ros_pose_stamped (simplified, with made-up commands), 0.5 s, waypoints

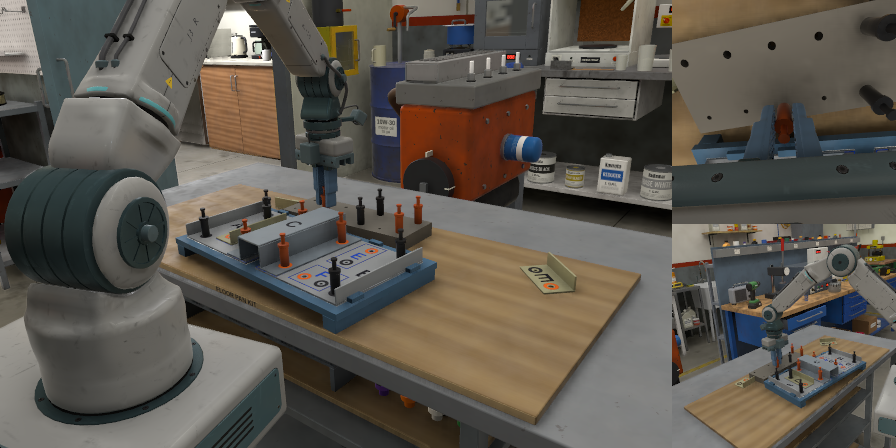R 617 53 930, -1 1 -100, -33 -94 0, 16. Camera -271 -437 1254, 83 44 -35, 45 -89 -5
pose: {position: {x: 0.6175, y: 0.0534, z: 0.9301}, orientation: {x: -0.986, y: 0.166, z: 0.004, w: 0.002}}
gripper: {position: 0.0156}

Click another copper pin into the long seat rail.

pose: {position: {x: 0.6164, y: 0.0530, z: 0.9427}, orientation: {x: -0.986, y: 0.166, z: 0.003, w: 0.003}}
gripper: {position: 0.0000}
